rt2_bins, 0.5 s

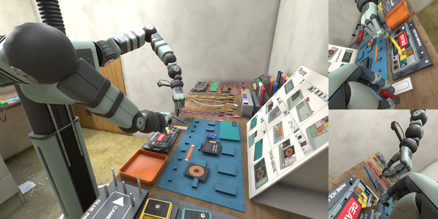R 428 52 53, 4 43 -90, 8 90 44, 0, tips 14 32 90, 16 42 91, 6 38 53, -8 36 46. L 444 211 67, 1 -1 -100, -42 91 -2, 5, tips 13 -29 104, 21 -47 106, 5 -46 105, -9 -36 47. Base. Camera 614 -508 381, -29 88 -38, 95 29 -6

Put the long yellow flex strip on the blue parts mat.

0 133 120 163 155 126 128 255 128 125 130 127 130 130 128 128 128 128 128 128 128 128 128 128 128 128 255 128 127 127 128 128 128 128 129 128 128 128 128 128 128 128
